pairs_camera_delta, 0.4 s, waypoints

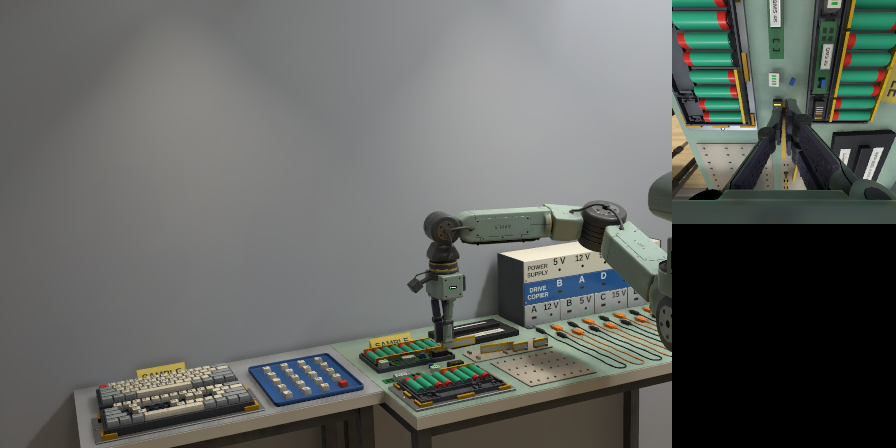R 248 250 1778, 6 98 18, -35 -14 93, 3. Camera 1453, -6 -98 -18

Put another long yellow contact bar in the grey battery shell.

position x=-75 y=+21 z=-79 rotation rx=-0.1 ry=+0.0 rz=+0.3 grip=-3
